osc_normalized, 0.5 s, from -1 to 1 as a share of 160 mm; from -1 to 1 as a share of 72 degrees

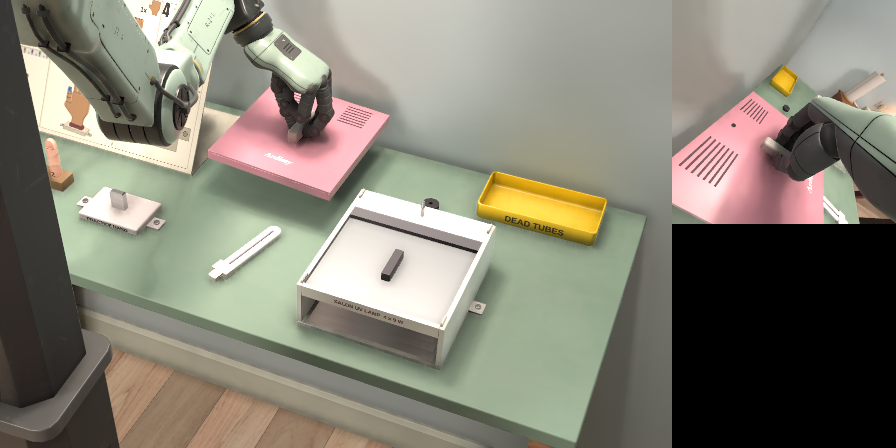R 651 -43 110, 0 -1 -100, -7 -100 1, 11, tips 20 41 148, 30 72 150, 8 71 150, -13 51 67. Base. Camera -609 -530 1017, 73 25 -64, 33 -94 1

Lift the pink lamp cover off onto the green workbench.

[0.005, 0.007, -0.408, 0.002, 0.001, -0.002, 1.00, -0.006, -0.006, 0.002, 0.000, 0.000, 0.000, 0.000, 0.000, 0.000, 0.000, 0.000, 0.000, 0.000, 0.000, 0.000]
